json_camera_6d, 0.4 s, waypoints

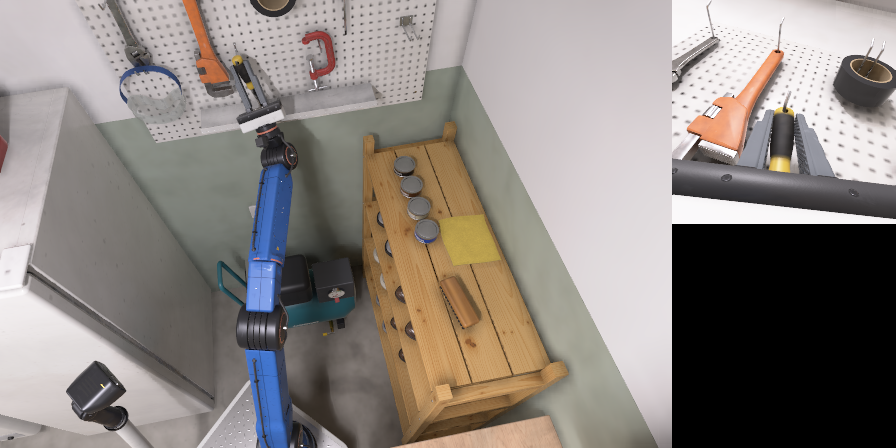R -260 -427 1206, -34 -85 -41, 94 -31 -13, 29. Camera 2264, -5 -53 -85
{"arm": {"position": [-0.260, -0.427, 1.206], "rotation": [0.020, 0.433, -0.901, 0.941, -0.312, -0.129], "gripper": 0.029}}

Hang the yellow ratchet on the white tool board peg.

{"arm": {"position": [-0.264, -0.426, 1.206], "rotation": [0.105, 0.414, -0.904, 0.980, -0.200, 0.022], "gripper": 0.018}}
